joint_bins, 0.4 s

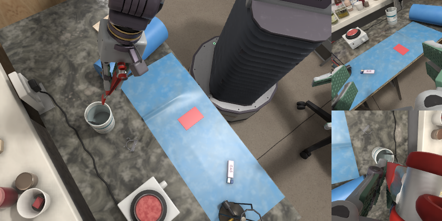R joints -30 126 35 80 -76 85 -12, 624 -536 350, 22 -24 -95, 36 -88 31, 12. L joints 52 38 -36 115 -92 68 -12, 549 6 287, 23 -83 -50, -95 -30 6, 112. Torso joints 214. Camera 859 -396 847, -34 0 -94, -19 98 7

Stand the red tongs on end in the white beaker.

125 114 129 116 133 121 165 13 128 128 128 128 128 128 128 255 129
